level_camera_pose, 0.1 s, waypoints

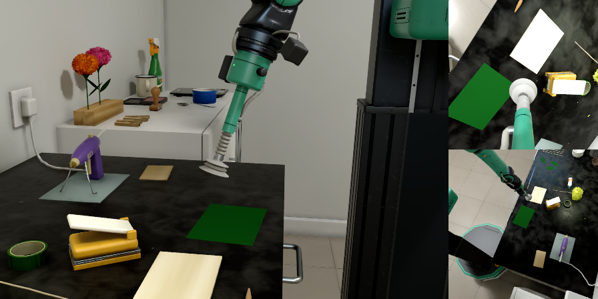R -12 198 625, -31 94 -16, -78 -34 -52, 40. Camera 313, 0 25 97, 100 -1 0
R497549406469594484422466448040

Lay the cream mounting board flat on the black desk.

R495555389470594481428465440040
